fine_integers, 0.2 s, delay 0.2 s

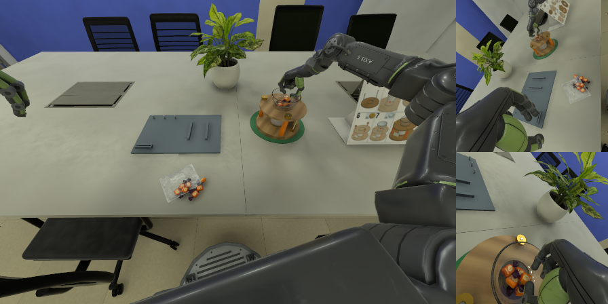R 606 -428 157, -1 0 -100, 93 38 -1, 11, tips 18 28 107, 18 64 109, 7 44 67, -10 41 60, -21 40 54. L 425 312 340, 0 0 -100, -48 88 0, 29, tips 15 -25 125, 24 -68 125, 7 -69 125, -10 -40 66, -21 -39 59. Base. Head -16 50. Camera 96 -21 506, 61 -17 -77, -27 -96 0
60582,-42809,15690,-17481,-26052,91,1059,1779,2810,10713,1796,6378,10869,674,4360,6729,-978,4112,5967,-2137,4034,5419,42460,31216,33965,-7780,30417,51,2853,1477,-2498,12473,2370,-6841,12527,660,-6861,12477,-966,-4013,6570,-2107,-3872,5921,0,0,0,-2721,8791

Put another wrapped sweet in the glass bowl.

60584,-42800,15974,-17479,-26052,90,1511,1679,2553,10664,1691,6869,10800,623,4352,7281,-972,3979,6419,-2148,4032,5664,42467,31209,33965,-7784,30431,55,2902,1466,-2507,12473,2367,-6838,12528,658,-6865,12473,-972,-4010,6500,-2055,-3903,5845,-2,0,2,-2715,8791
